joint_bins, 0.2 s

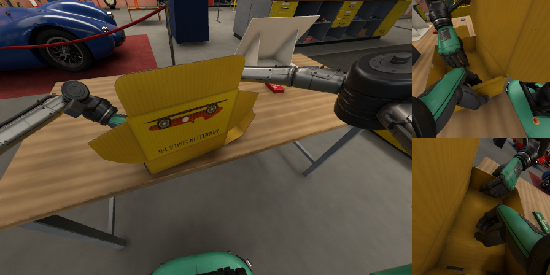R joints 108 25 -109 72 136 -65 -62, 532 -30 800, -18 -7 -98, -14 99 -5, 9, tips 15 35 125, 21 59 125, 4 59 125, -12 60 122, -27 61 110. L joints 70 48 -58 92 111 -80 -28, 463 116 815, -48 -13 -87, -29 96 1, 10, tips 18 -32 125, 21 -58 124, 4 -56 125, -13 -53 121, -29 -56 109. Torso joints 157. Base. Head -9 35. Camera 185 -14 1193, 65 -12 -75, -15 -99 3

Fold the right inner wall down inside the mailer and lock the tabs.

128 128 128 128 128 128 128 35 128 128 128 128 128 128 128 128 128 128 128 128 128 128 128 128 128 128 128 128 128 128 22 127 131 128 128 126 128 128 125 128 128 124 129 128 124 128 128 128 128 128 128 128
